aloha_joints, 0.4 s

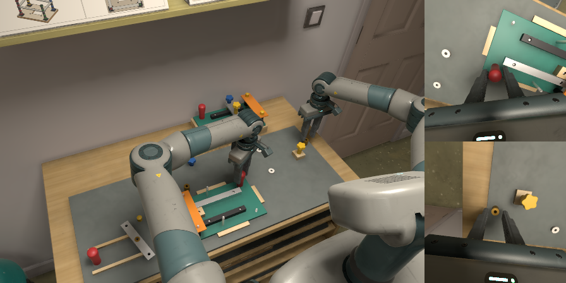R joints 89 53 -100 78 -89 79 -155, 669 -457 62, 0 0 -100, 0 100 0, 35. L joints 87 3 -96 84 -93 84 -69, 583 -101 74, 0 0 -100, -49 87 0, 38. Torso joints 685. Base. Camera -33 321 1014, 62 -30 -72, -41 -91 3
[1.511, 0.048, -1.667, 1.470, -1.624, 1.467, -1.203, 0.30, 1.551, 0.931, -1.753, 1.369, -1.546, 1.373, -2.702, 0.28, 0.685, 0.000, 0.000, 0.000]

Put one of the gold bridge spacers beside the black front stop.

[1.495, 0.050, -1.646, 1.468, -1.638, 1.485, -0.127, 0.30, 1.551, 0.932, -1.753, 1.369, -1.547, 1.373, -2.702, 0.28, 0.685, 0.000, 0.000, 0.000]
